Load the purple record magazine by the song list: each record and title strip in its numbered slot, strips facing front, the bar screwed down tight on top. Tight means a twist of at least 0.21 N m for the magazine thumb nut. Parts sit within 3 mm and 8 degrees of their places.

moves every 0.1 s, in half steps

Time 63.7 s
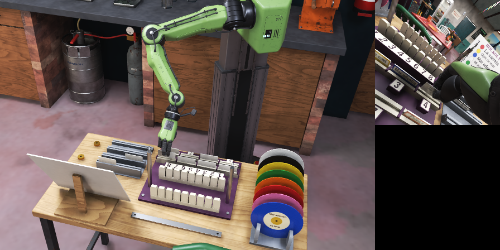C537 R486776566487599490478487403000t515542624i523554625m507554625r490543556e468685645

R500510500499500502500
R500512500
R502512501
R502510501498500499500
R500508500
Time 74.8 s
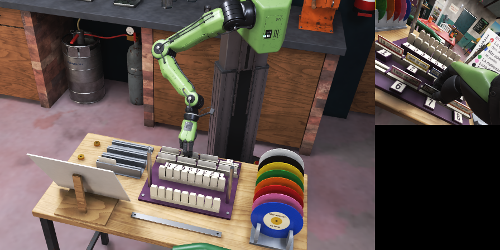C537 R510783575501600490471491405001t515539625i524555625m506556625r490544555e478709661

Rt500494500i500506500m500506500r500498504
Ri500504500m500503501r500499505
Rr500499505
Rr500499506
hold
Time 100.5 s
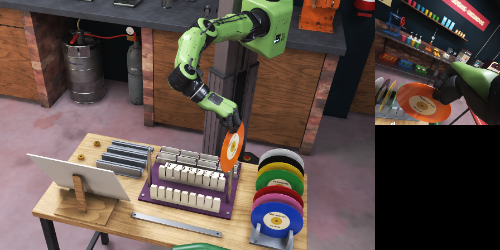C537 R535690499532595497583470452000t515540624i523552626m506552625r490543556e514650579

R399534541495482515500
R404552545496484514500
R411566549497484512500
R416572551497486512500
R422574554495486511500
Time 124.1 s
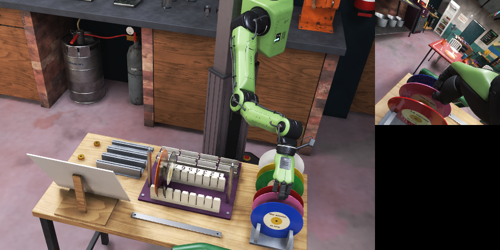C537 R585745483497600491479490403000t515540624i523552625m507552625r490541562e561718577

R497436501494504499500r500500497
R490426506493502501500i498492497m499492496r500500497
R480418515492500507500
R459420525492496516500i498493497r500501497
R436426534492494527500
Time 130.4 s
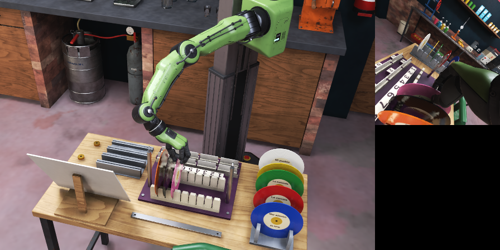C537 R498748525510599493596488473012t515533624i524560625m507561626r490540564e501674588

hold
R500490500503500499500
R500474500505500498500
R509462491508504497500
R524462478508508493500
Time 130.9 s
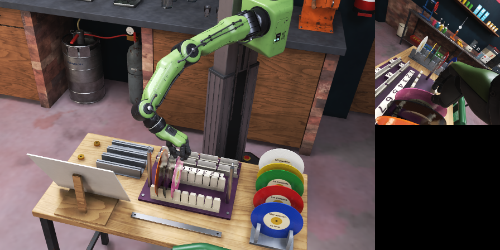C537 R499742524512599497595487471012t515533624i524560625m507561626r490540566e502673587

R546468462503516488500
R567482447501524485500
R583494435497530483500
R592504431493534481500
R599510430489538481500
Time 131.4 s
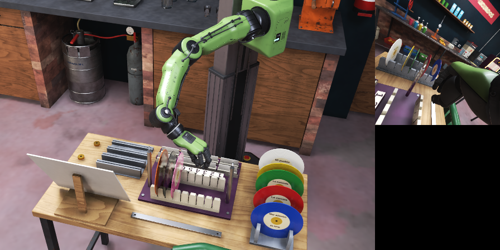C537 R521739508525596491582474449012t515533624i524560625m507561626r490540566e503671586

R604514434487542481500
R607514442486544482500
R606514453485544484500
R601512468484544486500
R594510482484544488500
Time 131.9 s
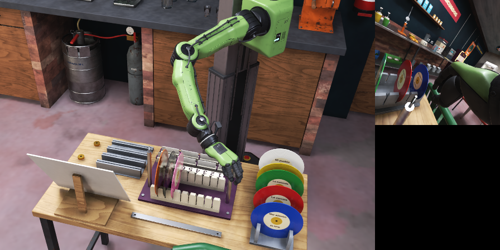C537 R549742495531590468551456426012t515533624i524560625m507561626r490540566e500677589

R588508497485546491500
R581506511486546493500
R575502524489544495500
R572498530494542495500
R571494533499542497500
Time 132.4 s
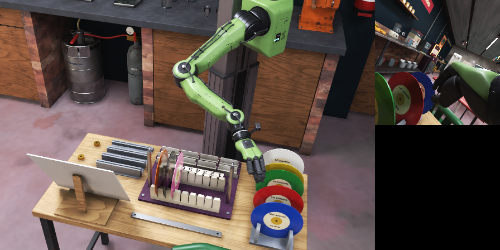C537 R567743499520584450518447417012t515533624i524560625m507561626r490540566e502700595

R570488535508542502500
R569484532519542502500
R567480531528538502500
R563478532537532502500
R553480527539524501500
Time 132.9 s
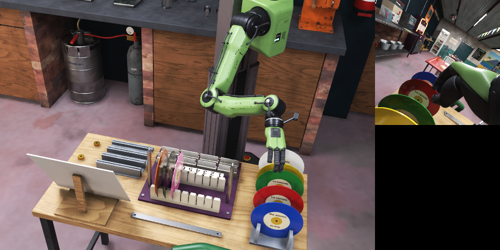C537 R586738509502594467485468406012t515533624i524560625m507561626r490540566e532728594

R541486521539518501500
R532492517535514501500
R520506509524508500500
R507524503513502501500
R500526500
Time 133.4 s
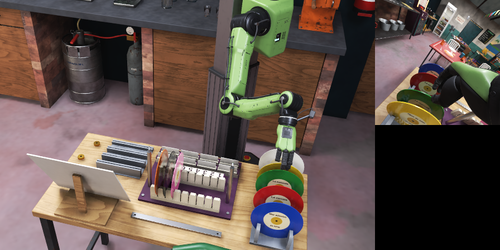C537 R592740513499599489478490403012t515533624i524560625m507561626r490540566e552730588

hold
R500502500
hold
hold
R500508500500500500500
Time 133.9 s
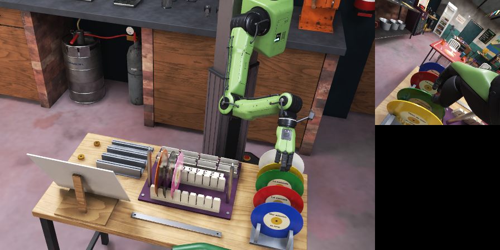C537 R592741513500599489478489403012t515533624i524560625m507561626r490540566e551731589

R500518500
R500526500502498501500
R500528500
R500522500
R500516500500500500500
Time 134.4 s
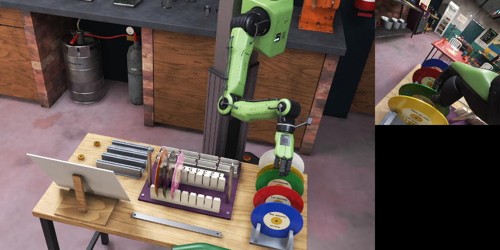C537 R592747513500600490479491403012t515533624i524560625m507561626r490540566e551732591

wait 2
R502500501500500500500
hold
R500500500
hold
Rt500504500i500495500m500494500
hold
Ri500494500m500494500
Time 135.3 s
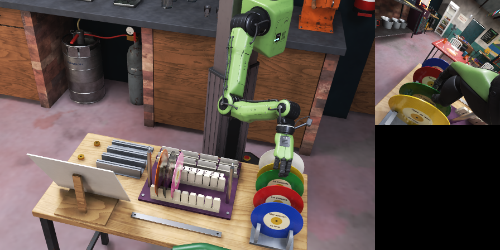C537 R592748513500600491479491403006t515536624i524557626m507557626r490540566e551733591

Rt500504500i500494499m499494499
Ri500495500
Rt500504500
R500490500t500503499i499499499
R500474500498502499500t501510496i498496497m500496497r500500498
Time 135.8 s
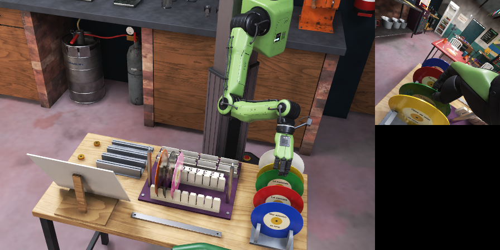C537 R592747513500600491479491403000t515538625i524552626m506552626r490540566e551732591

R500454500496502498500t502516493i498493496m500493496r500500497
R500438500496504500500
R500432504490502498500i499492497m499493496r500500497
R501436512480498495500i498492497r500500497
R502444519473492492500
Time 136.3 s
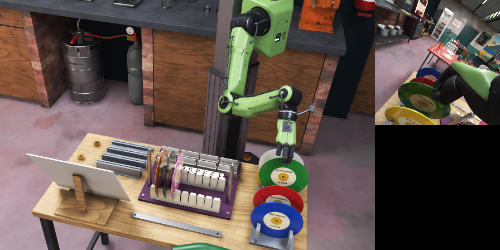C537 R592732513502598481478482404000t515540623i524552625m506552625r490540562e549729588

R503452521466488488500r500500497
R506458520464484487500
R510460520465482486500
R511462519466478484500m500493497r500501498
R509464513466476484500
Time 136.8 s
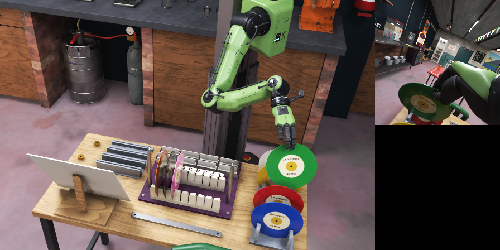C537 R594719517519586452488454412000t515540623i523552625m506552624r490541558e531727593

R508466506470472484500
R507468499474468485500t501514495r500501499
R502470486479464488500
R497470468486460493500
R493472455494458499500r500501499
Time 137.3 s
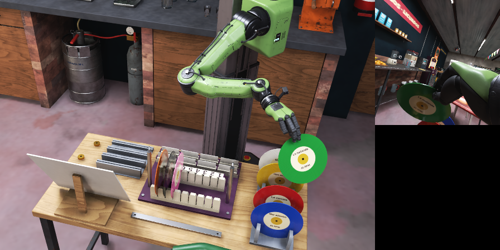C537 R596710515544571445507436423000t515539624i523552625m507551625r490542557e506700591

R485476447501458503500
R478476443506460507500
R468474445508464511500
R458472449509466513500
R447472457510466516500
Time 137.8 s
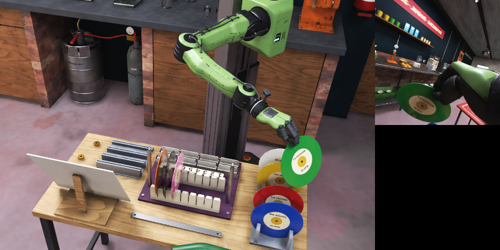C537 R589704501555577467538442428000t515539624i523552625m507552625r490543556e504664585

R437468466512466517500
R426466474511468519500
R418464481510470520500
R408462490511472523500
R399462499510474525500
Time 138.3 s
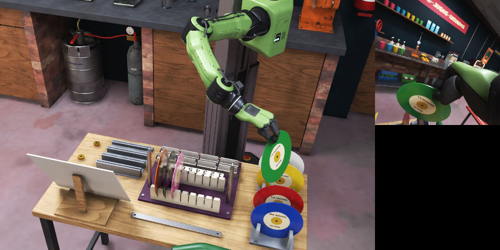C537 R568695495546588490567458439000t515540624i523552625m507552625r490543556e511648581

R395464508509476524500
R393472516507476523500
R393480525505478522500
R394494532503480521500
R398512538504480520500
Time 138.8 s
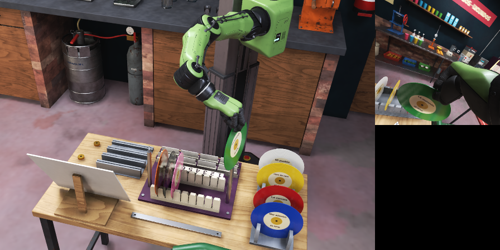C537 R538689500528596502585477453000t515540624i523552625m507552625r490543556e517647577

R404536543501480516500
R414560546501482512500
R423576546501484507500
R432588545499484506500
R443592546500486504500
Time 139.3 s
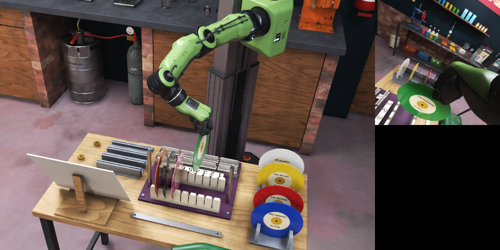C537 R515705512517598506593485467000t515540624i523552625m507552625r490543556e513658578

R450592545498488504500
R460586539496490503500
R469576532496492503500
R482562525496494503500
R491548514496498503500
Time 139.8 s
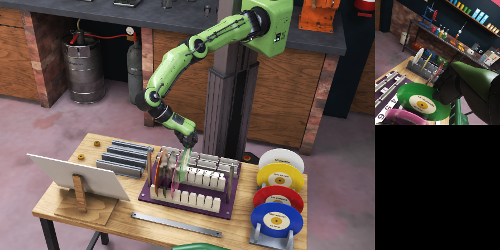C537 R505725521515599505596487475000t515540624i523552625m507552625r490543556e507667582

R499530506
R502512501
hold
hold
hold
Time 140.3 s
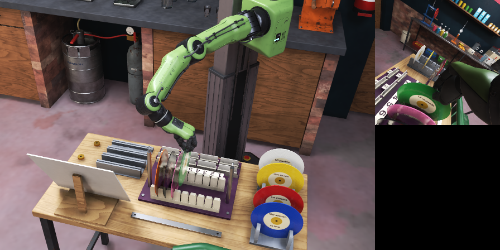C537 R505731522514599504596487476000t515540624i523552625m507552625r490543556e506668583

R500510504495496497500
R501522507491494496500
R501528507493498497500
R500528504494500499500
R501532503495500502500
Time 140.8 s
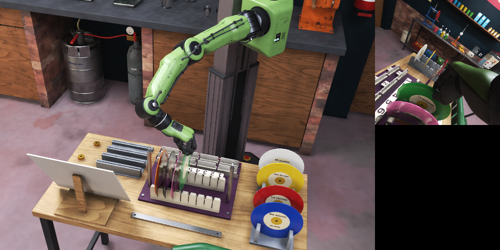C537 R505736523516599499596484479000t515540624i523552625m507552625r490543556e504670585

R502536505495500502500
R502538505495502502500i499493497
R500538504495504502500
R501534503497508501500
R500526500498512499500
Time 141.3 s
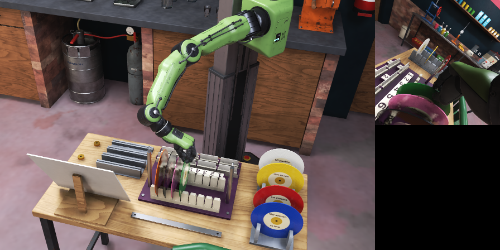C537 R505747523514599494596485476000t515539624i524551625m507552625r490543556e502673587

R501512498
hold
Ri498495498
hold
Rt501511496i499496498m499494497
Rt500504499i500498500m500498499
Rt500499500i501501500m500501500
Rt500498500i500502500m500502500
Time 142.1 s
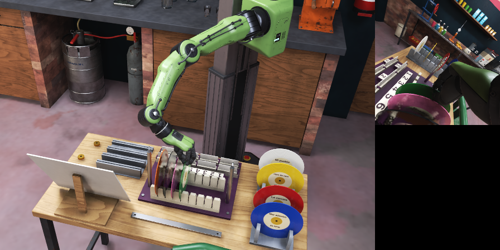C537 R505748523515599493595484473000t515539624i524552625m507552625r490543556e501674588

Rt500497500i500503500m500503500
Rt500496500i500504500m500504500
Rt500495500i500506500m500506500r500498504
Rt500498500r500499505
Rt500499500i500504500r500499506
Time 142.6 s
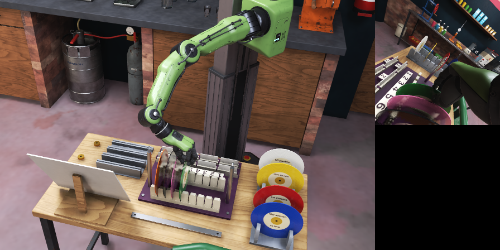C537 R505748523515599493595484473010t514533624i524558625m507559625r490542559e501674588

Rr500499506
Rr500499505
hold
R500496500502500501500t500500501
R500482500505500498500
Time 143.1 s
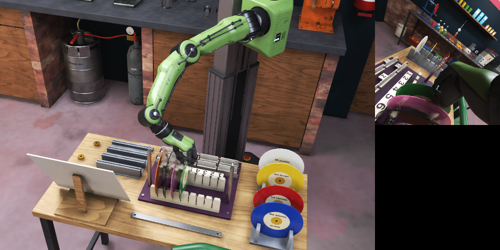C537 R505748523514599494595484473012t515533624i524560625m507560625r490541565e501674588

R504466497511502496500
R520456490512504493500
R543454485514506489500
R568456477516510485500
R591460470516514481500
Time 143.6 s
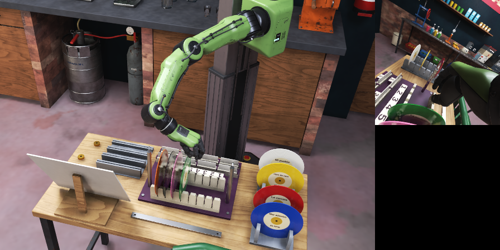C537 R514737520523597505592480466012t515533625i524560625m507560625r490541565e504670584

R606470468515520478500
R615476466513522477500
R620486466508526477500
R621496468505530480500
R621510473502534481500
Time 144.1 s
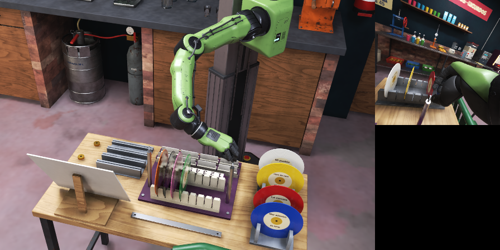C537 R546732512542590508577469445012t515533625i524560625m507560625r490541565e504667584

R620518479497538483500
R614524487493542486500
R605526498492544489500
R590524511491544491500
R578518523490544493500
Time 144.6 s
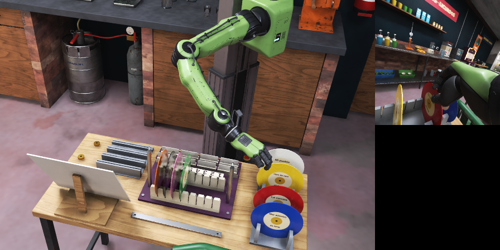C537 R575737509551585486548458423012t515533625i524560625m507560625r490541565e501676588

R564512532490544498500
R553508543490544498500
R544502552494544499500
R538498555497544501500
R532496559503544504500
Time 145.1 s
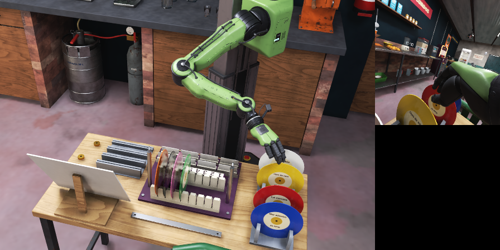C537 R588738519543582463516453414012t515533625i524560625m507560625r490541565e501702597

R531496561511542505500
R530494558520540509500
R527494555530536512500
R524494549536528513500
R520496542539522512500
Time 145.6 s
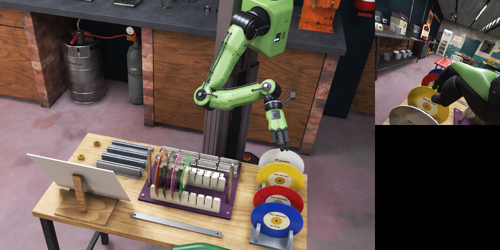C537 R595737536522592468484471406012t515533625i524560625m507560625r490541565e529735604

R515498534537516511500
R511504523532512511500
R508518511523504508500
R506528501512496508500
R502522496506496505500
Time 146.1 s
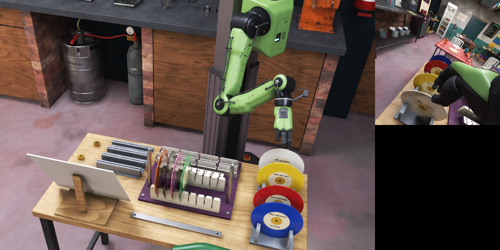C537 R598740542512599490479493402012t515533625i524560625m507560625r490541565e548740602

hold
hold
hold
R500508500502498501500
R502518501504498502500
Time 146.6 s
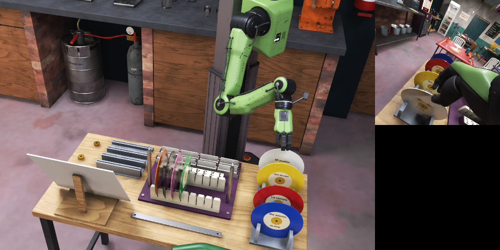C537 R598742542510599492480495402012t515533625i524560625m507560625r490541565e548740602

R503524499505496503500
R504526497505496504500
R504524497504496502500
R504518500504498502500
R502508501
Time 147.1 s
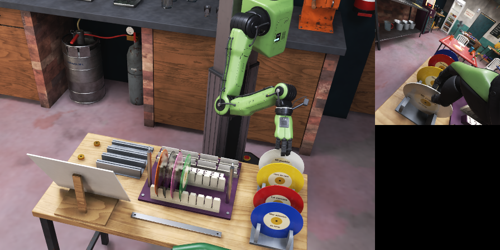C537 R599748542508600497483498401012t515533625i524560625m507560625r490541565e549741604

hold
hold
R500500500t500506500i500496501m500495500
hold
Rt500506500i499495500m500495500
Rt500506500i499493500m500495500
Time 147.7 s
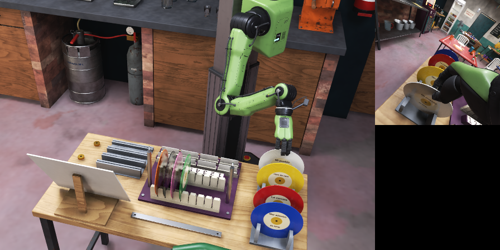C537 R599748542508600497483498401002t515539625i524557626m507556625r490541565e549741604

R499490502496502498500t500503499i500497499m500499499
R495474502493504497500t501509497i499495498m499497498
R492456503490508493500t502515494i498494497m499494497r500500497
R489440506485510489500t502518492i498492496m499493496
R491432505480510486500t502517493r500500497
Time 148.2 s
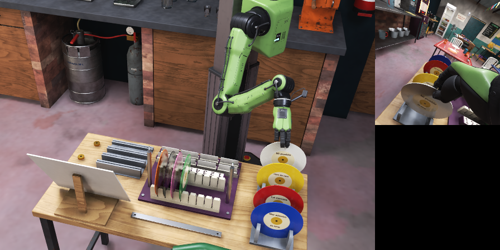C537 R598739542513598488478491403000t515542624i523554626m506554625r490541563e546739602

R500428504477506483500i498491496m499492496r500500497
R511426501474500479500
R520426494469496477500r500500497
R525430490468492474500
R526438488466490473500r500501497
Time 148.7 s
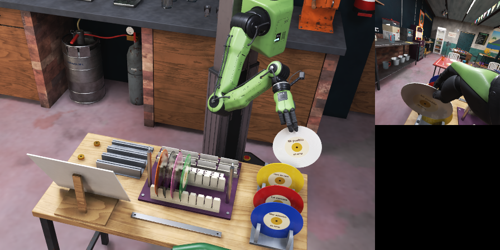C537 R602717540535586462475470408000t514542624i523554625m506554625r490541559e541735598

R525446481466486473500
R520452472467484476500
R510464460467480480500t502516494r500501498
R499476446469476486500
R486484436475472493500
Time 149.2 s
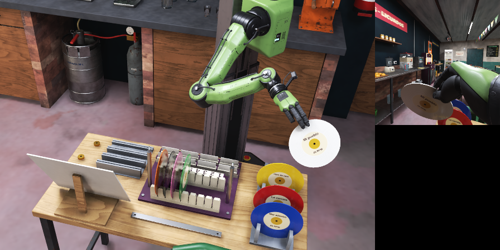C537 R606707529558564449484448416000t514542624i523554625m506554625r490542556e521723596

R479486428481470498500
R472486423488468503500
R469486421493466510500
R463484423498466514500
R456482429501466516500
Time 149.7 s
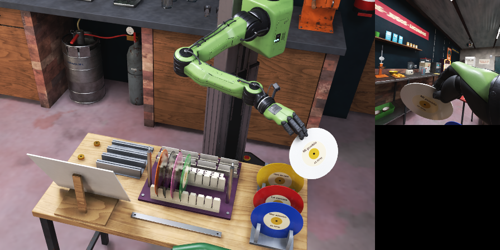C537 R598703509567565464514442420000t514542624i523554625m506554625r490543556e502682588

R447478438503466517500
R439472447505468518500
R432470457504468520500
R426468465505468522500
R415464473504470524500
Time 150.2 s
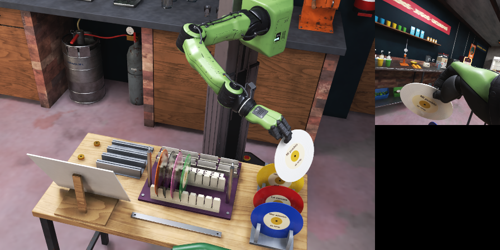C537 R582697498562577485544449426000t514542624i523554625m506554625r490543556e506657584

R407464483506470525500
R399464494505472527500
R395464503503472526500
R394470514502474525500
R394480523502474525500
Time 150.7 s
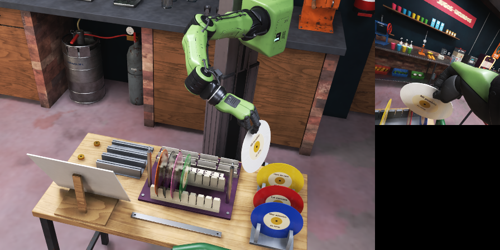C537 R551687498542591502574467441000t514542624i523554625m506554625r490543556e513647580

R393494529502476525500
R397512536500476524500
R405536542499476522500
R420560544500478518500
R433582544500478513500
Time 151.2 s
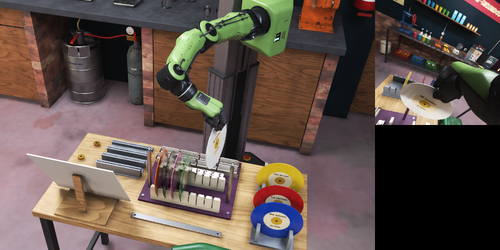C537 R525696508524597508589482459000t514542624i523554625m506554625r490543556e515651577

R445594543500480509500
R454598542499482506500
R461596541499484506500
R470590537497486505500
R477580531497490505500t501516494r500501500
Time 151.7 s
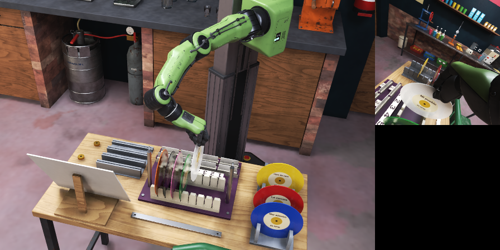C537 R514719517518598510595486472000t514542624i523554625m506554625r490543556e510662579

R485564522498494504500
R494548513496496503500
R500530504
R502512501
R500502500500500500500
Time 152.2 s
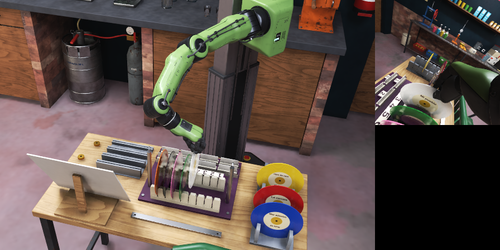C537 R512731520515599508596487476000t514542624i523554625m506554625r490543556e507666581

hold
hold
R500510500499498502500
R499522502498498504500
R498528504496498503500
R500528504495498502500
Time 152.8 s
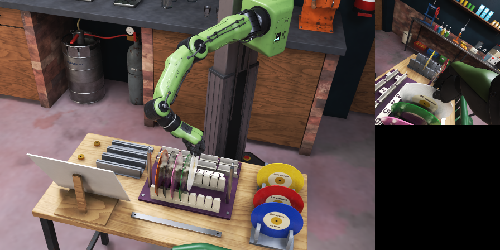C537 R512735521513599506597489477000t514542624i523554625m506554625r490543556e507666582

R501532503495500502500
R502536505495502502500
R502538505495502502500
R502540505496504500500
R501534503496508500500
